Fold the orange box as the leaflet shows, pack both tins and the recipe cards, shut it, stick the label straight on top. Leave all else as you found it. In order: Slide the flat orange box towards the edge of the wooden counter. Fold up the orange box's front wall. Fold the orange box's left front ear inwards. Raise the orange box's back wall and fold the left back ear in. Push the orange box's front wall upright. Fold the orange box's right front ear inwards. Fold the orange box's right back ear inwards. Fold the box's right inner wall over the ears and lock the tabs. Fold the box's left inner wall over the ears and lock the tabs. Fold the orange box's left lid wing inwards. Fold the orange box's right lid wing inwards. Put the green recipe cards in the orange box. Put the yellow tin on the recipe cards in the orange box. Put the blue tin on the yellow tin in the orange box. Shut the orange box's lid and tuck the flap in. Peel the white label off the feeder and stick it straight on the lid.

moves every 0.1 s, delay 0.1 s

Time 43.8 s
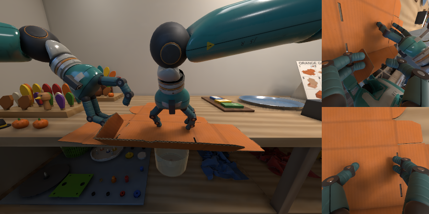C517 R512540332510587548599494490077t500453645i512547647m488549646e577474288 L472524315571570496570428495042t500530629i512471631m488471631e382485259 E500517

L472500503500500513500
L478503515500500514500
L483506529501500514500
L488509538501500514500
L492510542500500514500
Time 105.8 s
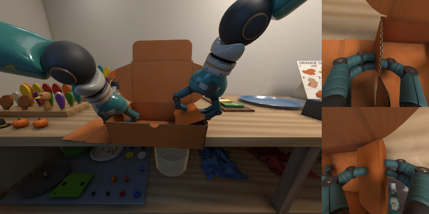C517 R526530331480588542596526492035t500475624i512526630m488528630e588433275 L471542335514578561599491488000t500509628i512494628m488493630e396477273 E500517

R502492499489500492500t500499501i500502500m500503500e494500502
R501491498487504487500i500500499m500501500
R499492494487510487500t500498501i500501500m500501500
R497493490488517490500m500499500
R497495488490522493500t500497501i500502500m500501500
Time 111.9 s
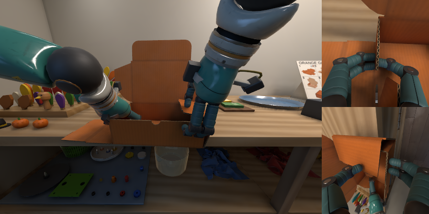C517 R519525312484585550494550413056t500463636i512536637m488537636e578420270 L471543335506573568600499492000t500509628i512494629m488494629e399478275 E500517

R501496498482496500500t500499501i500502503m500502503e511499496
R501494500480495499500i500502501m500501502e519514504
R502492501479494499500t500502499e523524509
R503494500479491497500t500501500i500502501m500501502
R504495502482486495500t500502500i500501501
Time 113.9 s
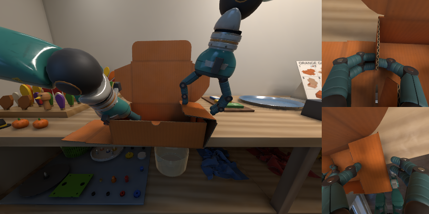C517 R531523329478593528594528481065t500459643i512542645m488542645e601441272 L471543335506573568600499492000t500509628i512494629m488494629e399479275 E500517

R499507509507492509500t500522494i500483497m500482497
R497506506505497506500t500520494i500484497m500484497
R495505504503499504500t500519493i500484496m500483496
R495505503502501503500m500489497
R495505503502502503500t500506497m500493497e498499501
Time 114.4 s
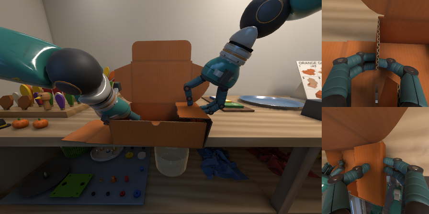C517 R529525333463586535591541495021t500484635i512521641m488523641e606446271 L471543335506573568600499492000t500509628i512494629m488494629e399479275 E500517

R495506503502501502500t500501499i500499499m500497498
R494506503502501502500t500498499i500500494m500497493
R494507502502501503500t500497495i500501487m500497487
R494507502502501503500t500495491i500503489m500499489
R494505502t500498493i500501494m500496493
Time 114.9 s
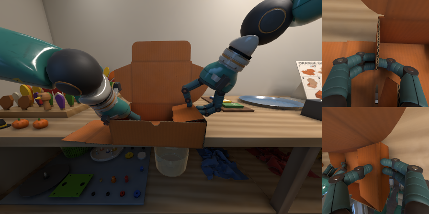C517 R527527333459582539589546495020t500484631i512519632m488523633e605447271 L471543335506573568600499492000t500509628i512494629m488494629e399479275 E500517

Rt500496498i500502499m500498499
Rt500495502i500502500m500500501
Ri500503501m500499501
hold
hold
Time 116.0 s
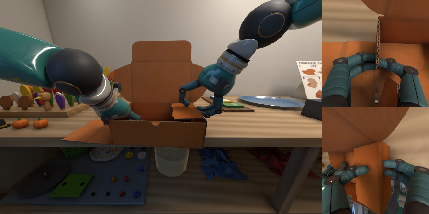C517 R526528333461583540590544496033t500476627i512524630m488528631e604446272 L471543335506573568600499492000t500509628i512494629m488494629e399479275 E500517

R500501501499500495500t500497501i500503500m500502500
R501501500499500495500t500493502i500503500m500503500
R500502500499500494500t500492502i500504500m500501499
R499505501499501494500t500496502i500500501m500498500
R499507502501501494500i500499500m500497500
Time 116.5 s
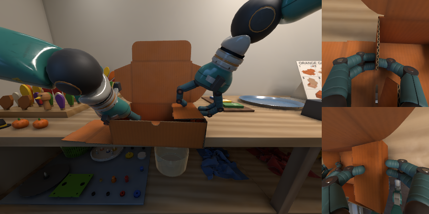C517 R526528333470587539594535494043t500469629i512528630m488530630e600444274 L471543335506573568600499492000t500509628i512494629m488494629e399479275 E500517

R499510502504501493500t500503501i500500501m500499500 Lt500491494i500507496m500508496
R499513502506502491500t500506499i500499499m500499499 Lt500499500i500501500m500501500
R498516502507502487500m500499499 L498512500498499500500t500502500i500499500m500499500
R498519502507502484500i500499500e470500514 L498512500497499500500t500503500i500497500m500497500
R499519502506502484500i500499500e468501514 L498511499496500500500t500504500i500496500m500495501
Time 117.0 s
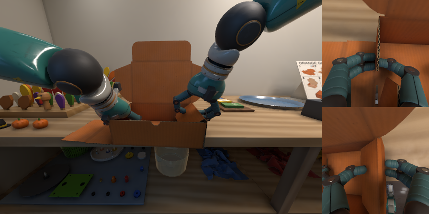C517 R526535333489587549599515495036t500474628i512527629m488528630e590444279 L471543335506574567600499492001t500511628i512493629m488494626e399478275 E500517

R499516501504501486500m500499500 L498510498496500500500t500506501i500492501m500490504
R500512500502500490500t500502501i500498500 L498509497496499500500t500506501m500488505
R500507500501500495500t500502500m500498500 L498508497496499500500t500503501i500495501m500486507
Rt500503500i500497500 L497508498496499500500m500485508
R501505500500500499500t500504500m500497500 Lm500485508
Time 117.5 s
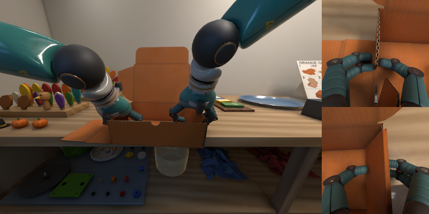C517 R526539333502585553600501494034t500475628i512526630m488527630e581445282 L471543335506578563600498492013t500517629i512485630m488490626e400477275 E500517

Rt500504499i500496499 Lm500484508
Rt500505499m500497499 L496509499499500500500i500499500m500484509
Rt500505499i500495499m500496499 L495509499m500483509
Rt500506499 Lm500483510
Rt500506498i500495499m500496499 Lm500482510
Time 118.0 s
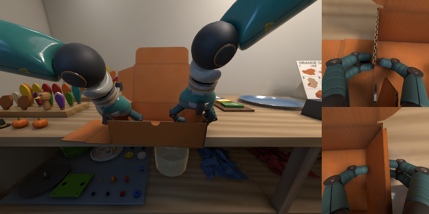C517 R526539333503585553600500495032t500476628i512525630m488525630e580445282 L471543335507578562600498492014t500517629i512484630m488487627e400477275 E500517

Rt500507498i500494499m500495499 Lm500482510
Rt500508497i500494498 Lm500481510
Ri500493498m500494498 Lm500481510
Rt500509497m500494498 Lm500480510
R501503500i500492498m500493498 Lm500480510
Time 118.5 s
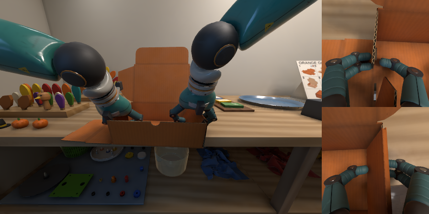C517 R526539333503585553600500495030t500477628i512525630m488524630e580445282 L471543335507578562600498492015t500517629i512484630m488486629e400477275 E500517

R502503500499500500500t500510496 Lm500479510
R502503500t500511495i500491497 Lm500479511
R503502499m500493498 Lm500478511
R504502499499500501500 L494511501499499500500
R505502499500500502500t500513494i500491497m500493498 Lm500478510
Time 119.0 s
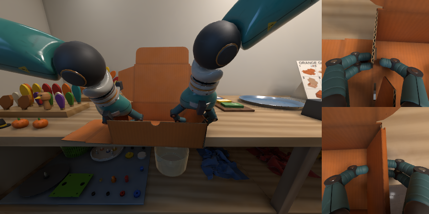C517 R527539333501585553600501495029t500477629i512523630m488523630e582445282 L472543334507578562600498492015t500517629i512484630m488486630e400477275 E500517

R505502500500500502500 Lm500477510
R506502500499500503500t500514492m500493497
R507502500499501505500t500515491
R507502500500501505500
R508502501500501505500t500516490i500493497 Lm500476510
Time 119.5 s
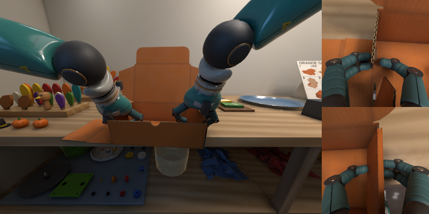C517 R527539333494584553599509496027t500476630i512520629m488521629e587446281 L472543335507578562600498492015t500517629i512484630m488485630e400477275 E500517

R508502501500501505500t500517489
R508502501500501505500m500494498
R508502501500501504500t500518488
Ri500494498m500494498
Rt500519487m500493498 Lm500476510
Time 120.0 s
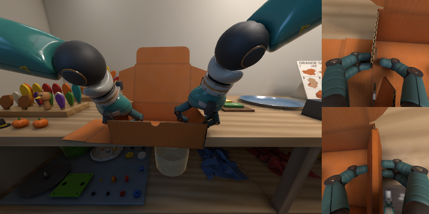C517 R528539332487583554598517496025t500477630i512518629m488520629e592447279 L472543335507578562600498492016t500517629i512484630m488485630e400477275 E500517

Rt500519486
Ri500493497
Rt500520485
Rm500492497
Rt500520484
Rt500514492i500495498m500495498 Lm500475510
R506502502t500504498i500499500m500499500
R505502502501501499500t500499500i500501500m500501500
R504502503502501498500t500498500i500502500m500502500
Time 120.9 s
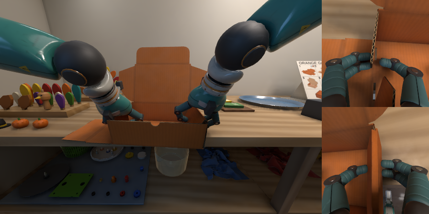C517 R528539332488583554598517495027t500475631i512518629m488520629e592447279 L472542335507578562600498492016t500517629i512484630m488484630e400477276 E500517

R501502504t500501500
R498502504501501498500t500501499i500503500m500503500
R498502504503501498500t500500499i500502500m500501500
R498503505504501498500i500501500
R498505505504500498500m500499500
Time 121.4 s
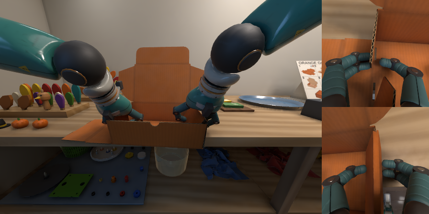C517 R527539334492581559599514495032t500473630i512521629m488522629e589449281 L472542335507578562600498492016t500517629i512484630m488483630e400477275 E500517

R498506505505500498500t500501500e493505504 Lm500477509
R499507505505501498500
R498508503503501499500
R499511502502500499500t500502500
R500513502m500498500 Lm500478509
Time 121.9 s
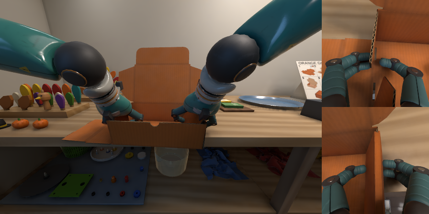C517 R527540335494577564599512495032t500473630i512522629m488523629e587451282 L472543335507578562600498492017t500517629i512484630m488483631e400477276 E500517

R500513502
R500513502
hold
Rm500497500 Lm500479509
Rt500502499m500497499 Lm500479510
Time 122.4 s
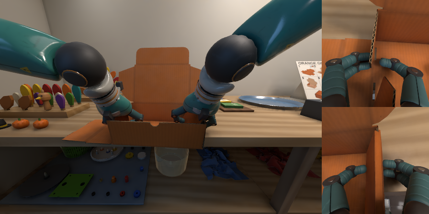C517 R527541335494578562599511495032t500473630i512522629m488522629e587450282 L472543335507578562600498492017t500517629i512484630m488483631e400477276 E500517

Ri500499500
Rm500496499
R500513503 Lm500480510
R500515503
R501516502i500498500m500496499
R501517502
R501518502 Lm500480509
R501519502m500495498
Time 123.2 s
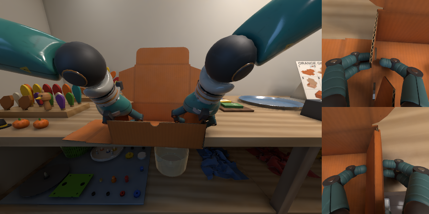C517 R527541335494578562599511495031t500473630i512521629m488522629e587450283 L472543335507578562600498492016t500517629i512484630m488484631e400477276 E500517

hold
Ri500498499
R502518502
hold
hold
R499502503500500500500i500499499 Lm500481509
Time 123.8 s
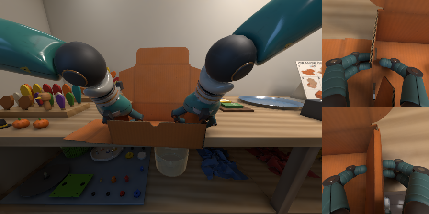C517 R527541335494579561599511495031t500474630i512521629m488522629e587450283 L472543335507578562600498492016t500517629i512484630m488484631e400477276 E500517

Rm500495498
hold
Rt500501499i500499500m500495499
hold
hold
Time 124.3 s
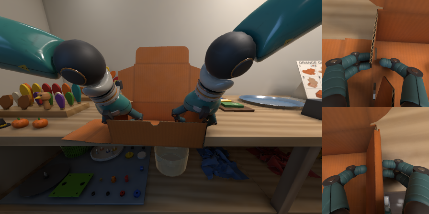C517 R527541335494580560599511495030t500473630i512521629m488521629e587450282 L471542335506578562600498492016t500517629i512484630m488484631e400476275 E500517

R499501501500500500500t500502499
R499501501
Rm500496498
Ri500501500
Rt500502498m500497498
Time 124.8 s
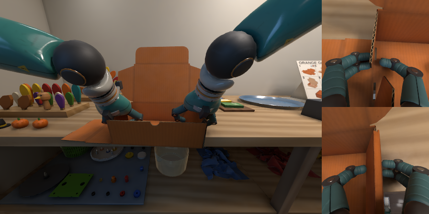C517 R527540335495580560599511494030t500473630i512520629m488520629e587449282 L471542334507578562600498492016t500517629i512484630m488484631e400476275 E500517

R499506501501500500500t500495499i500508501m500505499
R500515501504500500500m500507500
R500518500504500501500i500507502m500508501
R501519499502501501500i500504501m500506501
R501518499502501501500t500499501m500504502 Lm500482508
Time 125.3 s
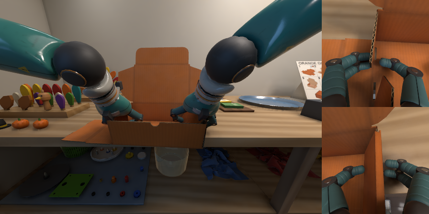C517 R526541336493578563599513495042t500468629i512528630m488527629e588452282 L471543335507578563600498492017t500517629i512484630m488483631e400477275 E500517

R501517499503501502500t500500501m500502501
R502516500
R503515500505501501500t500501500
R502515501t500502500
R502514501506501501500 Lm500482508
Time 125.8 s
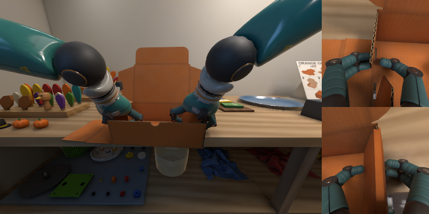C517 R526541336491579561598516493045t500468629i512530630m488530630e589452282 L471543335506578562600498492016t500517629i512484630m488484631e400477276 E500517

hold
hold
R503515500t500501500
hold
Lm500483508
Rt500501500
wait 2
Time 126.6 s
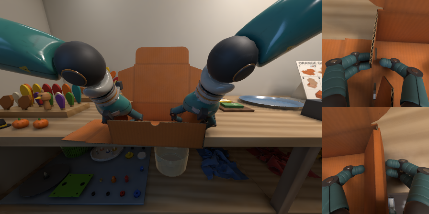C517 R525541336490578562598518493043t500469630i512530630m488530630e589452282 L471543335506578562600498492016t500517629i512484630m488484631e400477276 E500517

L495512501497499501500
L496513501495499502500
L496513501494500503500
L496513500495500505500
L496513500497499506500
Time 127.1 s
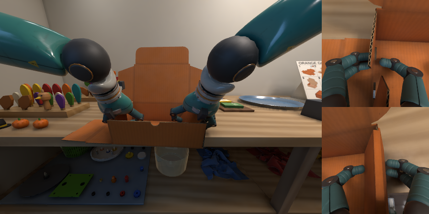C517 R525541336490578562598518493043t500469630i512530630m488530630e589452282 L472543335503582558600502492017t500517629i512484630m488483631e403475277 E500517

L496513500499499506500m500484508
L495513500501500505500
L495513500503500503500m500485508
L494513500505500501500i500501500
L494512500506500500500
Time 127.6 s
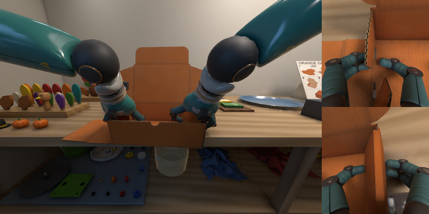C517 R525541336490578562598518493043t500469630i512530630m488530630e589452282 L472543335497579561599509492017t500517629i512483631m488483631e405475279 E500517

Rt500500499 L494512500506500500500m500486508
L495512500505500500500
L495513500
Li500502500m500487508
hold
Rt500501500 Lm500488508
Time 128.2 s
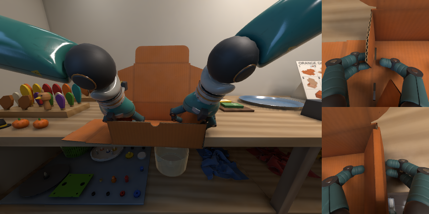C517 R525541336490578562598518493044t500469629i512530630m488530630e589452282 L472542335498576565599509492017t500517629i512484631m488482631e404476278 E500517

Lm500488507
Li500501499
R503514501504500499500 Lm500489507
R502511501
R501507501
R500503501504500500500 Lm500490507
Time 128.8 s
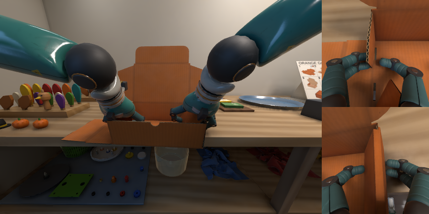C517 R525541335490578561598517494044t500469629i512530630m488530630e589452282 L472542335498576565599509492017t500517630i512484631m488483631e404476278 E500517

R500500501503500500500t500501500
R499498501t500501501e499498500
R499498501
Li500500499m500491506
Rm500499500
